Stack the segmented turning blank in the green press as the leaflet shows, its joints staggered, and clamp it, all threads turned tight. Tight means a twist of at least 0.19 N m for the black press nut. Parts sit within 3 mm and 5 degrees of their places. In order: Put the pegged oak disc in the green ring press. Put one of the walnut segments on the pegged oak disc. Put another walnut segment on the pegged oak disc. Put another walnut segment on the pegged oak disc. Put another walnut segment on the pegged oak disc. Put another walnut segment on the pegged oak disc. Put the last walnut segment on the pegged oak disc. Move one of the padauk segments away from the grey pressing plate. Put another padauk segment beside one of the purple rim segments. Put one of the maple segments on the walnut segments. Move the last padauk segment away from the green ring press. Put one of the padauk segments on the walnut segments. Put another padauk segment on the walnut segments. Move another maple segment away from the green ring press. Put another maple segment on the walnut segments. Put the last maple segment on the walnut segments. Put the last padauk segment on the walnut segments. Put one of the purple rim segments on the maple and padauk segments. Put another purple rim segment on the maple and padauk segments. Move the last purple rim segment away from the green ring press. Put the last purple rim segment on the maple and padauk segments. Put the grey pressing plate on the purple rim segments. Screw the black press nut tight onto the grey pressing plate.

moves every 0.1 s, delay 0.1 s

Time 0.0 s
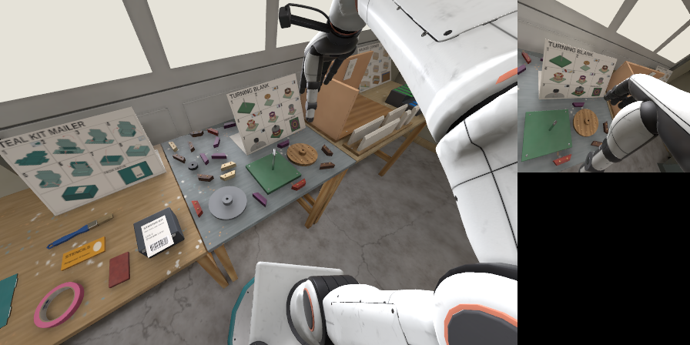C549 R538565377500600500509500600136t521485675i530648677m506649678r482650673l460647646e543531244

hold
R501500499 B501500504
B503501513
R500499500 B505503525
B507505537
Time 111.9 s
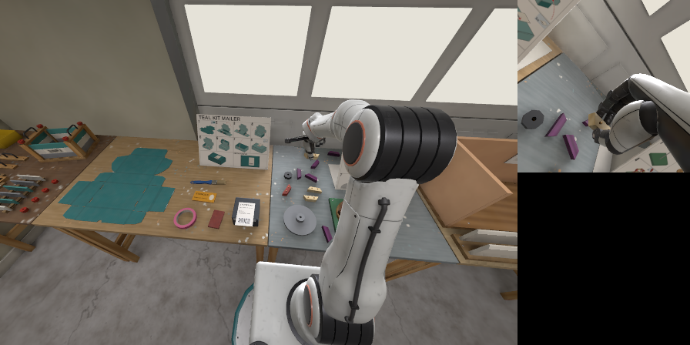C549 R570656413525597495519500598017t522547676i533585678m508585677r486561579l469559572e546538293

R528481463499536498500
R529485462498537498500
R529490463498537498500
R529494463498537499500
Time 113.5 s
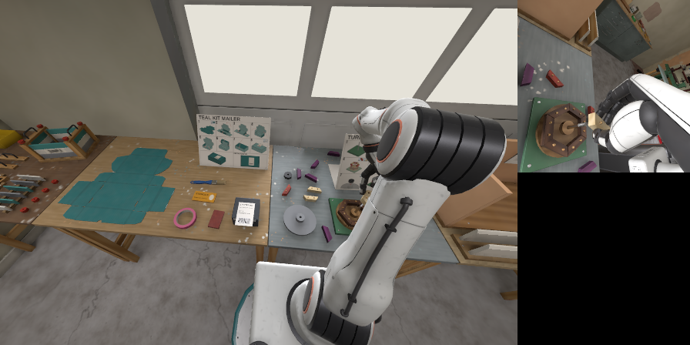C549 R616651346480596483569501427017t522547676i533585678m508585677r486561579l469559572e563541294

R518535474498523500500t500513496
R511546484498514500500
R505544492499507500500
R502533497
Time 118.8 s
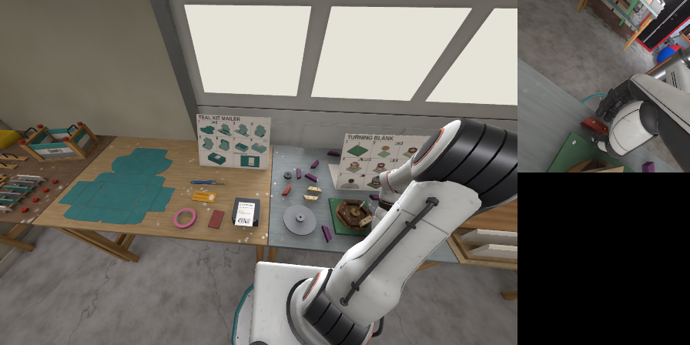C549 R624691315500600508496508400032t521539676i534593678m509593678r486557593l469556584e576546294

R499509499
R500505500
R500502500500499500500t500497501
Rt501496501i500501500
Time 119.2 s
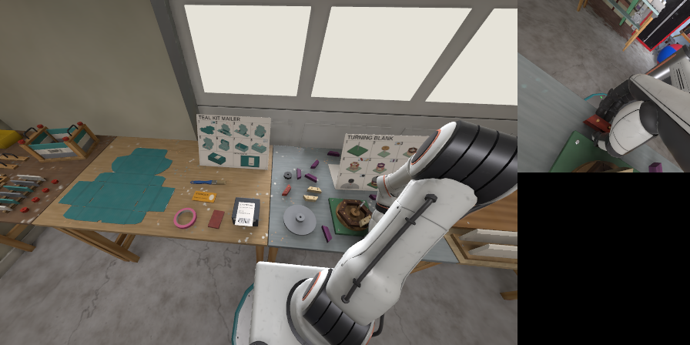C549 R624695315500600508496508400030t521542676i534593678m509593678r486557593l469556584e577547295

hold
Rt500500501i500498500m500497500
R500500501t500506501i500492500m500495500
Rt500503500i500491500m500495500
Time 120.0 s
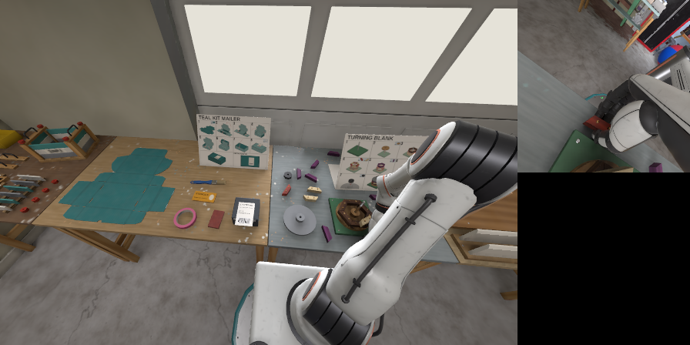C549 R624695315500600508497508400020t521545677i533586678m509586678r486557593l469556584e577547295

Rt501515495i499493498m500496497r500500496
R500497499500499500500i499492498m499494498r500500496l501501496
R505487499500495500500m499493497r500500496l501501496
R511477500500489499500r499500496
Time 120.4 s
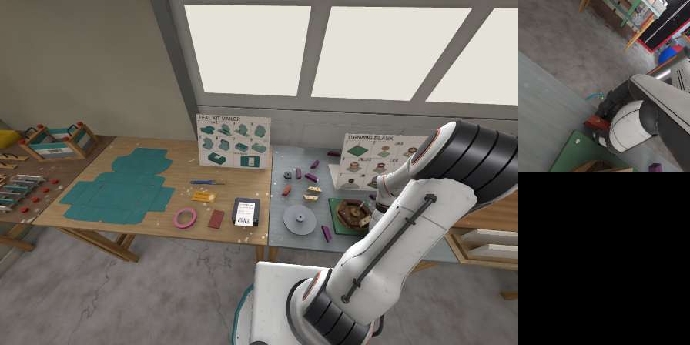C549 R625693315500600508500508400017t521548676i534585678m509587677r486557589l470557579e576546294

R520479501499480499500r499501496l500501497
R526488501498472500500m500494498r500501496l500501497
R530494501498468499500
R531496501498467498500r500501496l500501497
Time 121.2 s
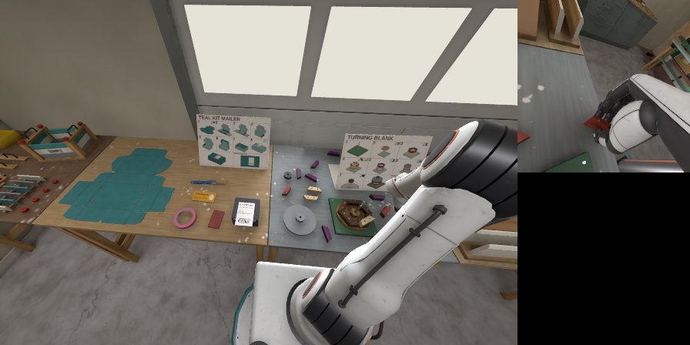C549 R649686316496600502576504436017t521547676i534585678m509587677r486559581l469559573e574541286

R530497501499468497500
R529498501500469497500
R523502501500476497500
R516505500500483497500
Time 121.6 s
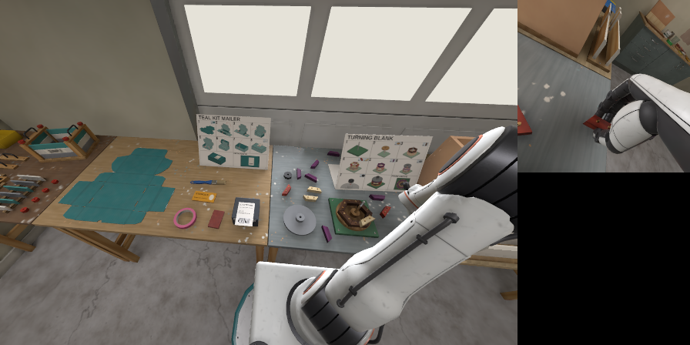C549 R661686317497600499597502474017t521548676i534585678m509587677r486560580l469560572e576541281

R508504500501491498500
hold
hold
hold
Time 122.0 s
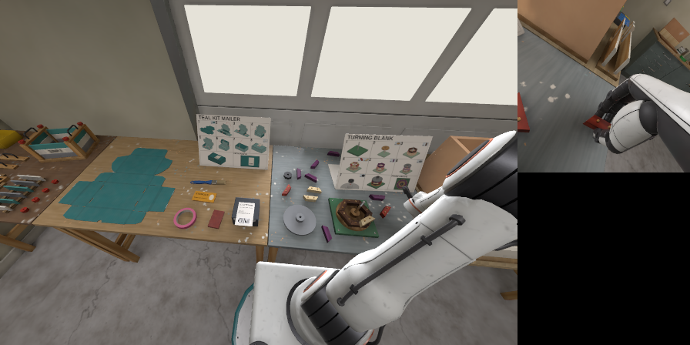C549 R663687317498600500598501482017t521548676i534585678m509587677r486560580l469560572e577541281

R500508500501500499500
R500516499502500500500
R500517499502500501500
R500511500
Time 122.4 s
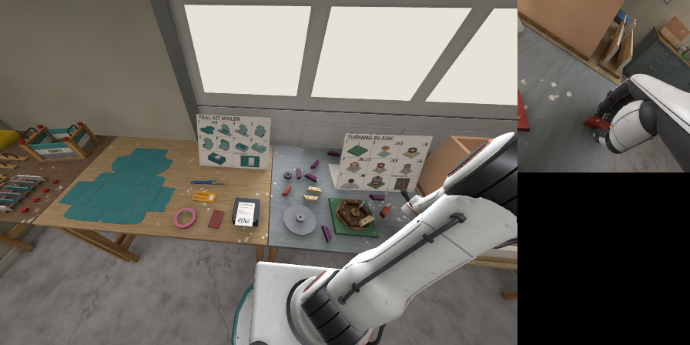C549 R663692317498600502598502482017t521548676i534585678m509587677r486560580l469560572e581543282

R500507500
R499505500
hold
hold
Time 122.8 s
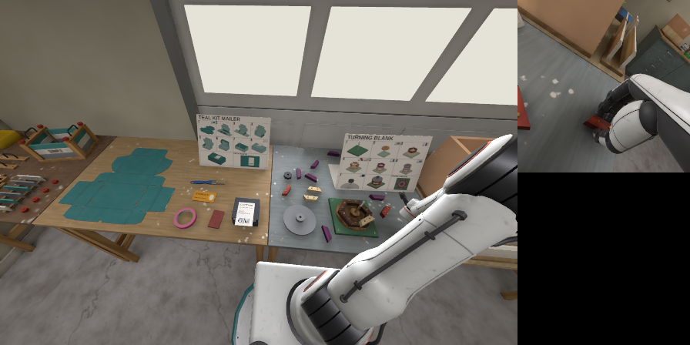C549 R663695317498600502598502482017t521548676i534585678m509587678r486560580l469560572e582545283

hold
Rt501507498i499496499m500497499
R500498499t499500500i500499500m500499500
Rt500499500i500501500m500501500
R499497500t500499500i500502500m500502500
R499492500t500499500i500503500m500503500
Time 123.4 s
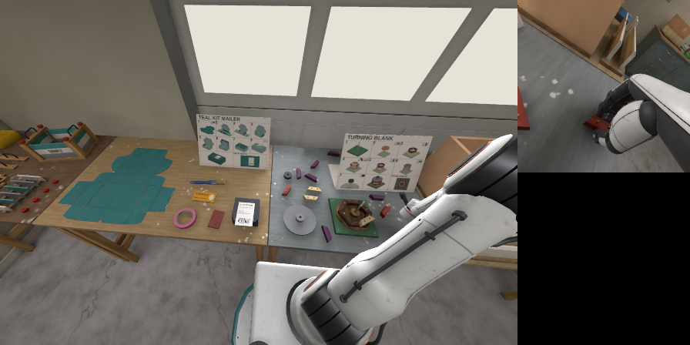C549 R663695317498600502598502482020t521545677i534586678m509588678r486560580l469560572e582544283

R499485499500501500500t500498500i500503500m500503500
R499475499500504500500t500493500i500507500m500506500r500500504l501498504
R498469500499509501500r500498505l500499505
R498474500499519501500m500503500r501496506l500498504
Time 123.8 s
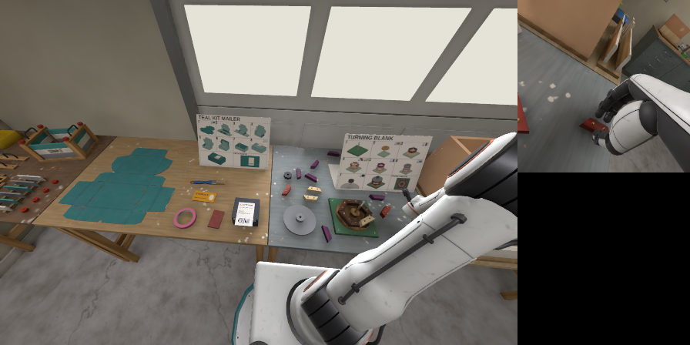C549 R663686317499600502597502478031t521541677i534593678m509594678r486560582l469559574e576540280

R498485499498529502500t501498500r500498507l501497505
R498495500498534502500r500499506l501497505
R498500500498535503500r500501505l501500503
R498502500498534503500r500500503l501500502
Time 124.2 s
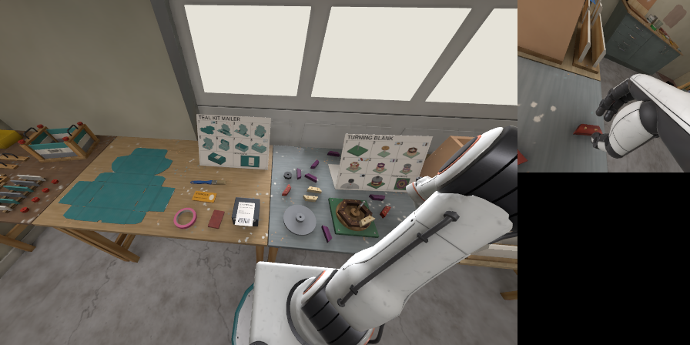C549 R663681317498600501579502439035t521538677i534595678m509595678r486557590l469555581e579544286

R499501500498535503500r500500503l501500503
R499501500499535503500
R499502499499534504500l500500502
R499502498499534504500
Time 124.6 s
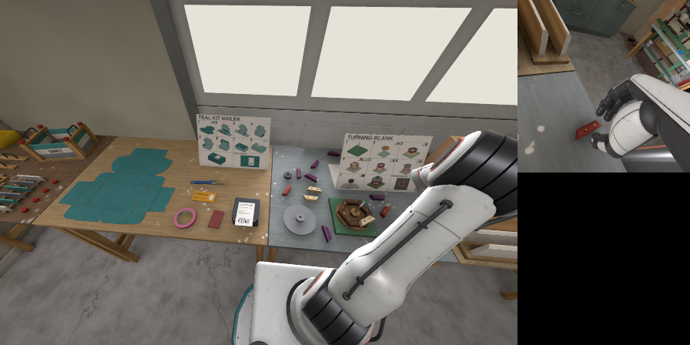C549 R663681316495600502538503407035t522538677i534595678m509595678r486557594l470556584e587552293

R500501499500535504500
R500501499501534503500
R499501498501535503500
R499501497501534503500
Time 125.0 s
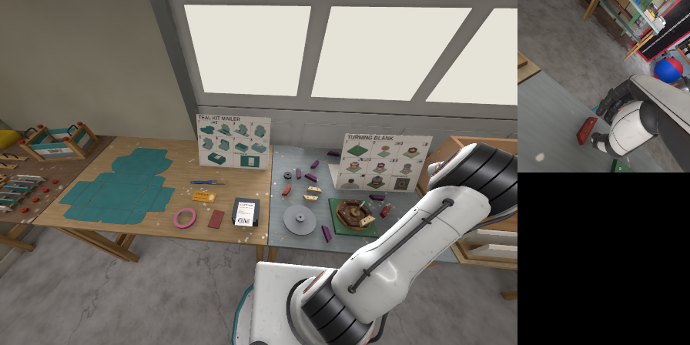C549 R663682316493600505486504401035t522538677i534595678m509595678r486557594l470556584e597561295

R499501498502534503500
R499501497502535503500
R499501497503535503500
R499501497503534503500
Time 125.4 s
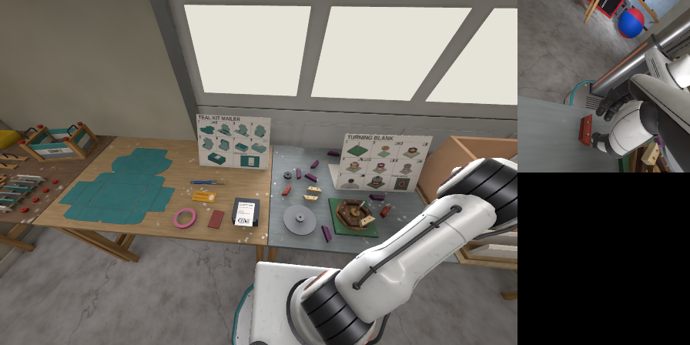C549 R662682316493599510439504421035t522538677i534595678m509595678r486557594l470556584e605567292

R498501497503535502500
R498500497503534502500
R498500497504535501500
R498500497504535501500
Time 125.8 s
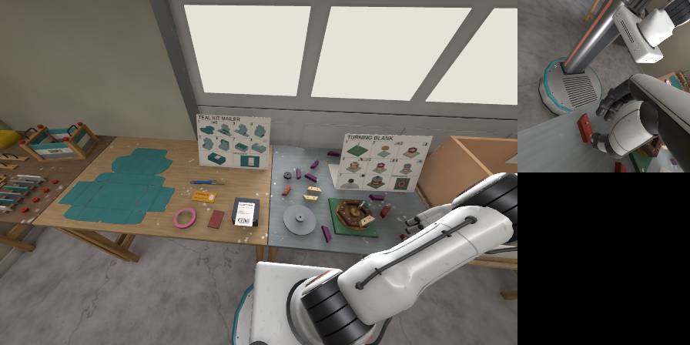C549 R662683316498599516408504462035t522538677i534595678m509595678r486557594l470556584e609567284

R498499497504533501500
R498499497504527500500
R498499498503520500500
R498500499502511500500
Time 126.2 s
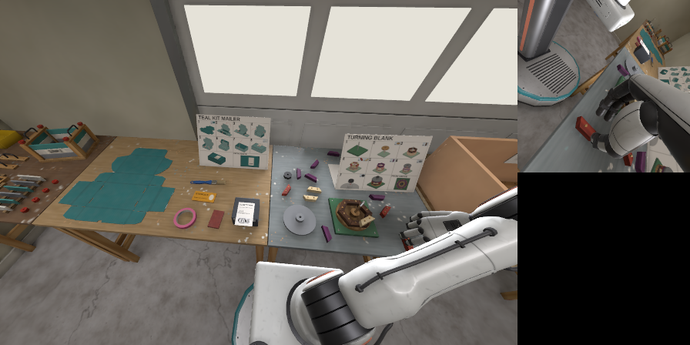C549 R662683315506598520400505506035t522538677i534595678m509595678r486557594l470556584e608563277

hold
R499499499
hold
R500501499i500499500
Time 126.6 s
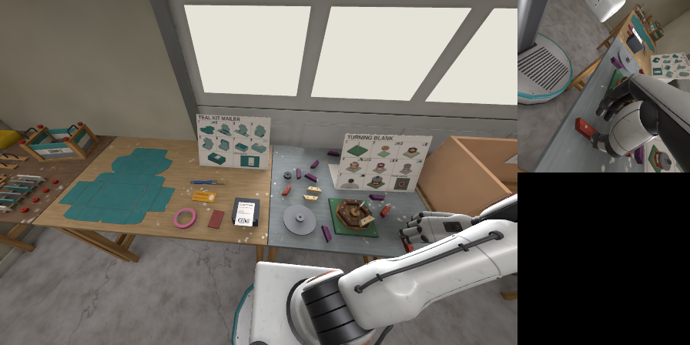C549 R662683315507598520401505512035t522538677i534595678m509595678r486557594l470556584e607562277

R504511497500501501500t500504499i500497499m500498499r500500499l500500499
R507520495t500501500i500499500m500499500r499500500l501500500
R506523495t500503500i500498500m500499500r500500499
R502518498t500505499i499497499m500498499r500501496l500500497
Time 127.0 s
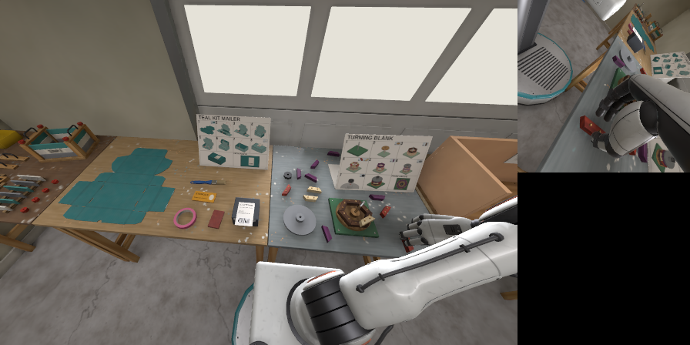C549 R664689314506598520401503513032t522540676i534593678m509594678r486557594l470556584e612567277

R499514500t500499500i500501500m500499500r500500501l500500501
R499509500i500502500r500500502l500500501
R499504500m500501501
hold
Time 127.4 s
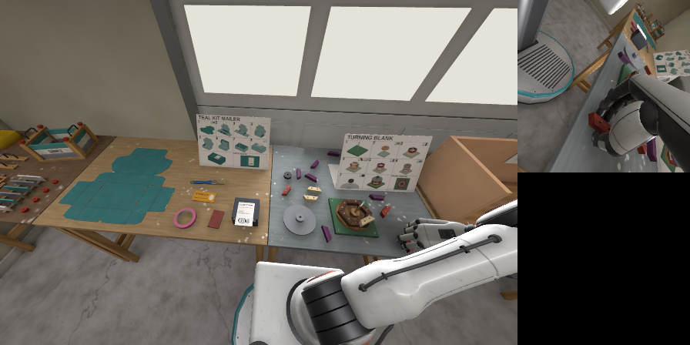C549 R664695314506598520401503513032t522540676i534593678m509593678r486557594l470556584e613570277

hold
Rt500505500i500496500m500495500
R499500500t500510500i500490500
Rm500495500
Rt500503500i500496500m500495500
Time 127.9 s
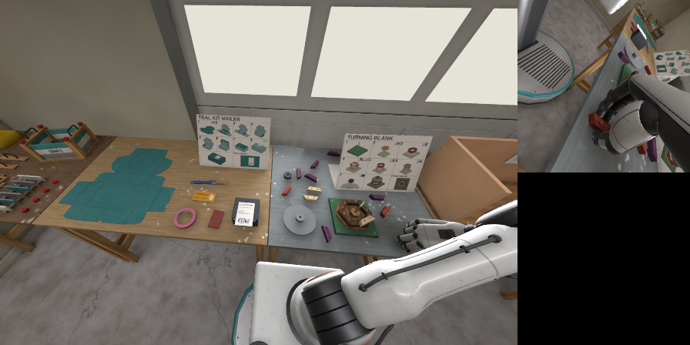C549 R664695314506598520401503513020t521546677i534586678m509589678r486557594l470556584e613570277

Rt500499500m500498500
Rt500505498i499497499m500498498r500500499l500500499
Rt501512497i499495499m500497498r500500496l501500496
Rt501516496i499493498m499495498l501501496
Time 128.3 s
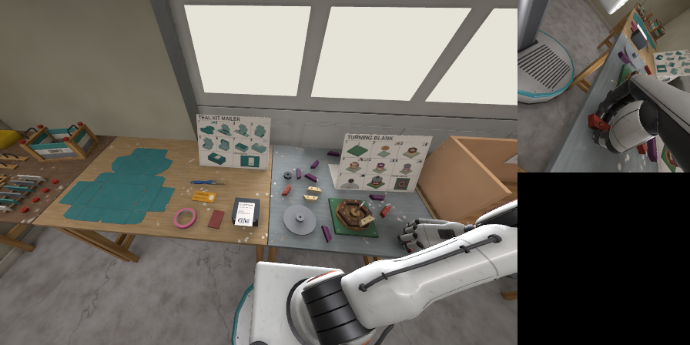C549 R664695314506598520401503513018t521547676i533586678m509587677r486557592l470556583e613570277

R498492500t502514496m499494498r500500496l501501496
R496479501500498500500i499492497m499493497r500500496l501501496
R489466504500494500500r500500496
R479461508500489500500r500501496l500501497
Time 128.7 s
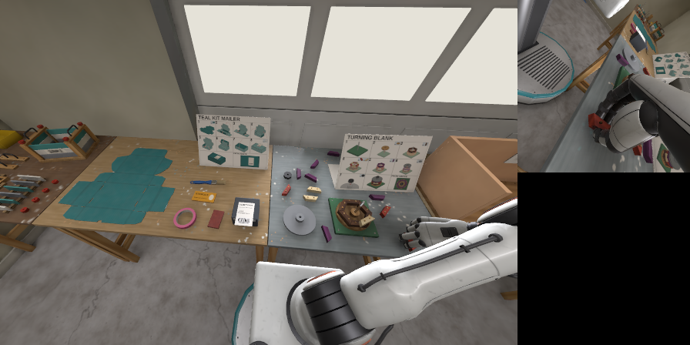C549 R662687314505598521400504509017t521548676i534585678m508587677r486557587l470557578e609565277

R469466511500484501500i499492498r500501496l500501497
R462473515499479501500
R458479517499476501500m500494498r499501496l500501497
R455482518499475502500
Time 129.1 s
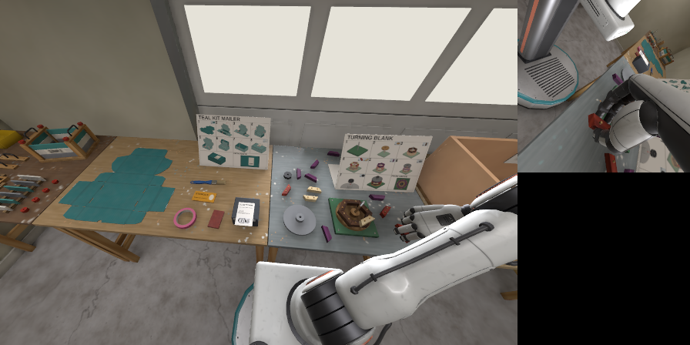C549 R647674320500598522402504480017t521548676i534585678m509587677r486558582l470558574e598555281

R456484517498476502500
R456484517498475502500t501514496r500502499l500501499
R455484517499475502500
R454484518499475502500
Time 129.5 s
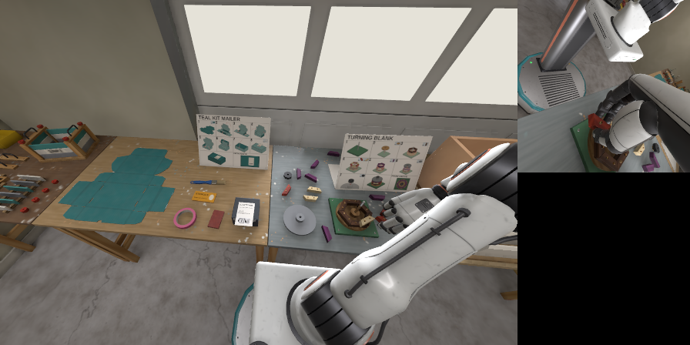C549 R628668328491598519416503446017t521548676i534585678m509587678r486560580l469560572e587549287

R455489518499476502500r499502499
R455496518498475502500
R463506515498479501500
R478515509499488501500
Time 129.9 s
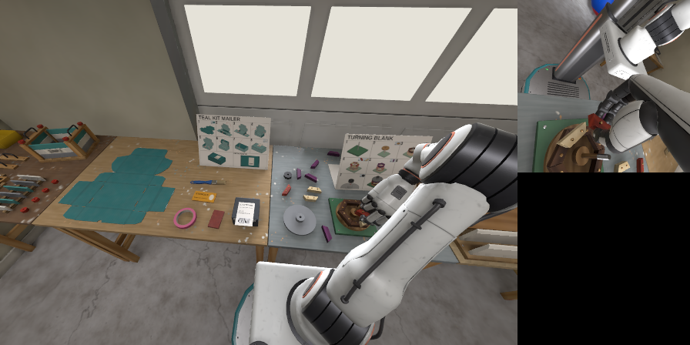C549 R610666335485598513440501420017t521548676i534585678m509587678r485561579l469560572e577546293

R491516502500496501500
hold
R499501499
Rt501511497i499493498m500495498
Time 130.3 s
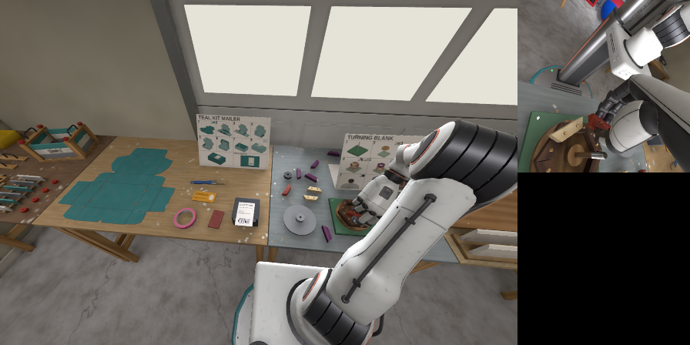C549 R608670336483598512443500418017t521548676i534585678m509587678r485561579l469560572e577547295

Rt501509498i499494498m500496499
R500503499500502500500
R501511498499505500500
R501516498499505500500
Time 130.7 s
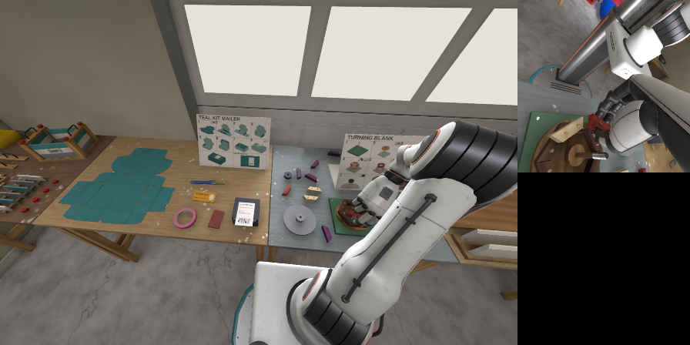C549 R608673336484598512440500420017t521547676i534585678m509587678r485561579l469560572e578548295

R500514499t502511497m500495498
R500509500500501500500t502512497i499494498
R501506500t502514496i498493498m499494498
R501504501t501510497i499494498m499496498
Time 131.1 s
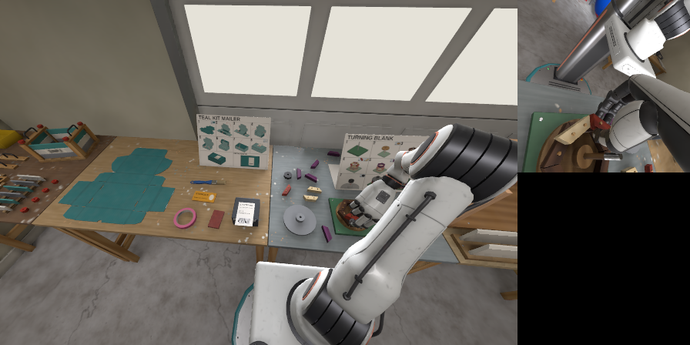C549 R609678336484598511438499421017t521547676i534585678m509587678r485561579l469560572e581550297

R500504500
R499504499
R499505499
R500504499
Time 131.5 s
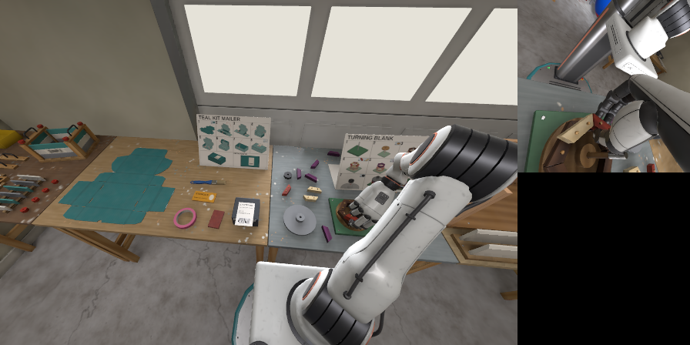C549 R609680336484598511438499421017t521547676i534585678m509587678r485561579l469560572e581551298

R500502499
hold
Rt502512497i499493498m500495498
Rt502513496m500494498
Rt501507498i499496499m500497499
Rt500499500i499500500m499500500
R499499499i500501500m500501500
Rt500498500i500502500m500502500
R499498499t500498500i500502500m500503500
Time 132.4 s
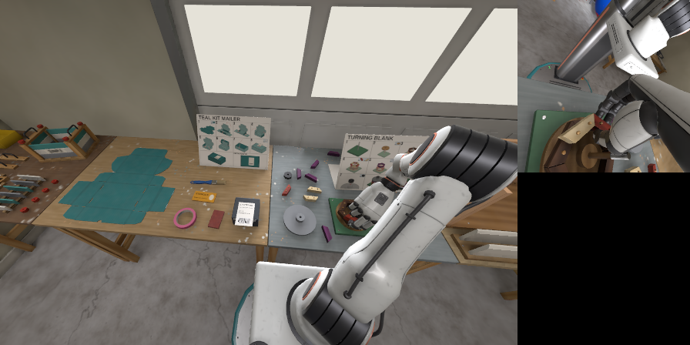C549 R609680336484598512438499421021t521545676i534587678m509589678r485561579l469560572e581551298

R499496498t500498500i500503500m500503500
R499492498t500495500i500506500m500504500r500498505l501497503
R499488498t501496500l500498504
R499480499r500497509l501497508
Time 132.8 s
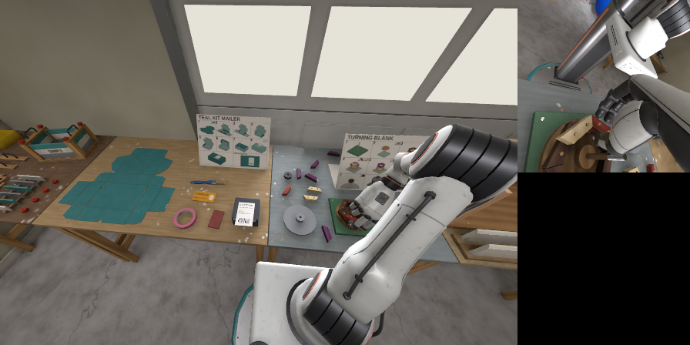C549 R608677335484598512438499421030t521541676i534592678m509593678r485559583l469558575e580550297

R499471499r500499506l501499505
R502461500500497500500t500499500r500500505
R507454503500494500500r500500503l501500502
R518462508500486500500r500500503l500500502
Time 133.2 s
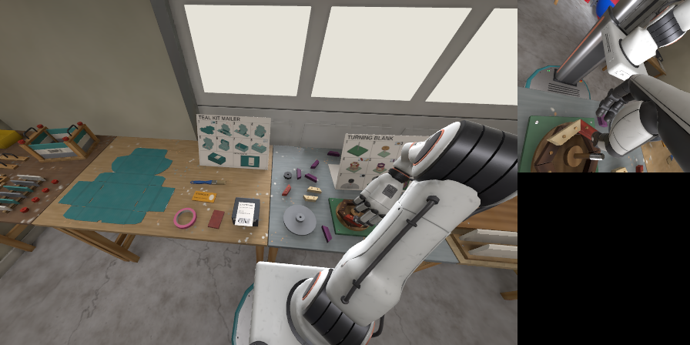C549 R610662336484598512442500419032t521540676i534593678m509594678r486558590l469556581e576545292

R531482513500476500500r500500503l500500502
R540503517500469500500r500499502l500500502
R542518518500467500500l501500502
R543524518501466499500
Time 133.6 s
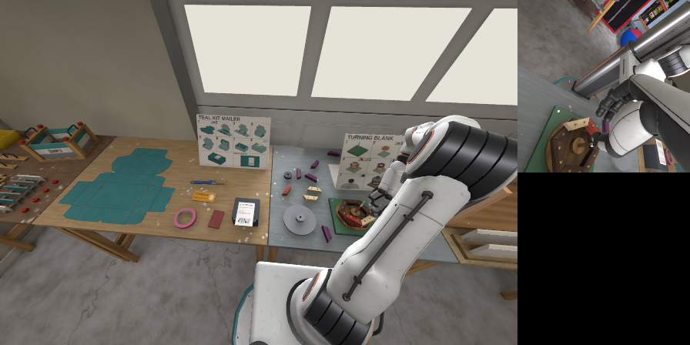C549 R625660342479598505479500402032t521539676i534593678m509594678r486557593l469556583e580552300

R543525517502466498500l501499501
R543525518502466498500
R543525518502466498500
R543525518502465499500
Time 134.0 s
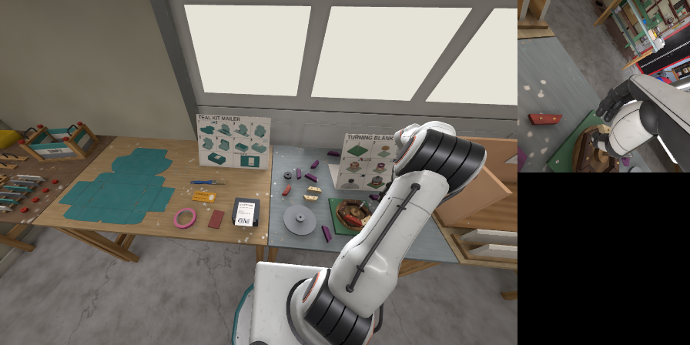C549 R644671349478597495529502404032t521539676i534593678m509594678r486557594l470555584e585562309

R543525517502466499500
R536524514502472498500
R525521510502480498500
R514514506502488498500
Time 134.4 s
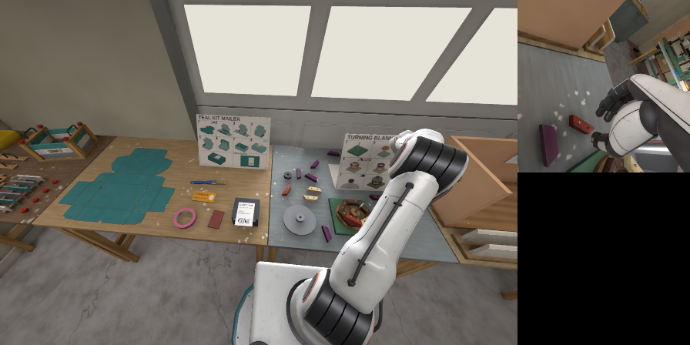C549 R659681355480597488565504424032t521539676i534593678m509594678r486557594l470555584e588569313

hold
R500501500
R499500499501499498500
hold
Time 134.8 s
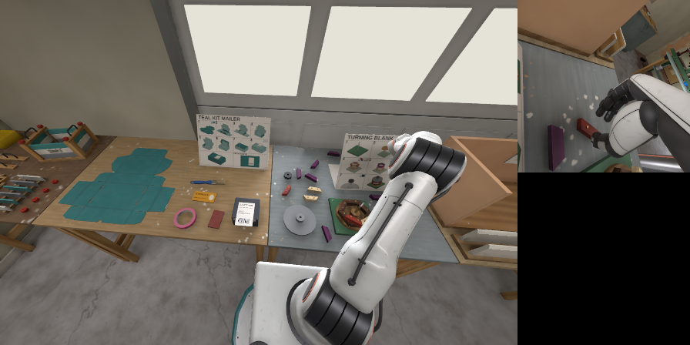C549 R660683356482598488569504428032t521539676i534593678m509594678r486557594l470555584e588568313

hold
R498509503
R496520505
R496523503500500499500
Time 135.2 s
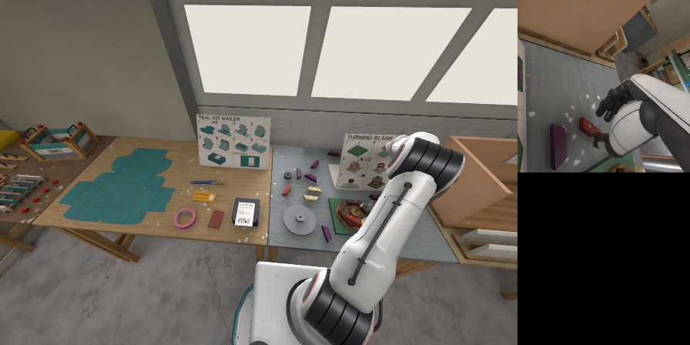C549 R660688357482598488569504428032t521539676i534593678m509594678r486557594l470555584e589571314

R498519500
R499514499
R500509499
R500504499
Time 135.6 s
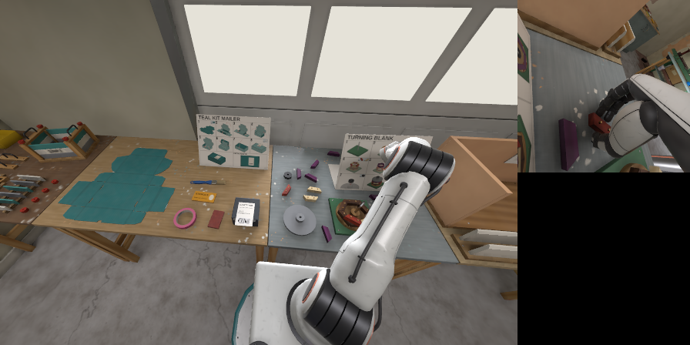C549 R660694357483598488569503428032t521539676i533593678m509594678r486557594l470555584e590574316

hold
hold
Rt500504500i501496500m500495500
Rt500510500i501491500m500490500
Rt500503500i500499500m500499500
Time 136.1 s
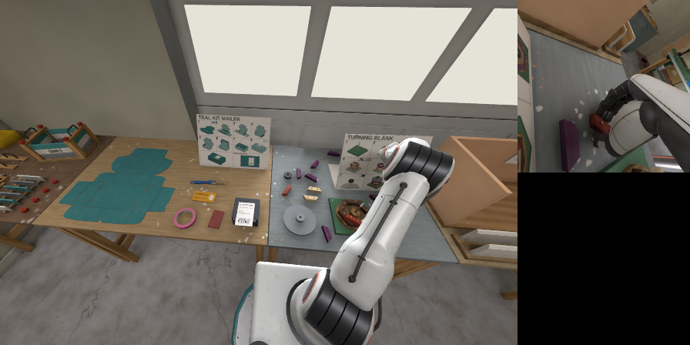C549 R660694357484598488569503428023t521544676i534589678m509588678r486557594l470555584e590574316

R498501499t501508498i499496499m500497498r500501497l500501497
Rt501513496i499494498m500495497r500500496l501501496
R498500499t501513496i499493498m500493498r500500496
R496493499500499501500t501511497i499493498r500500496l501501496
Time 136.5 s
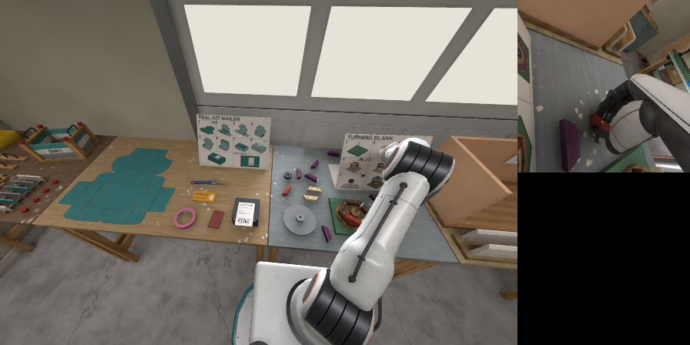C549 R660695357484598488569503428017t522548675i534587677m509587677r486557590l470556581e590574316

R493481498500496500500r500500496
R486471496500490500500t500506499i499495499m500496499r500501496l501501497
R475467493500483500500t501507498r500501496l500501497
R468469492499479499500t501509498r500501496l500501497
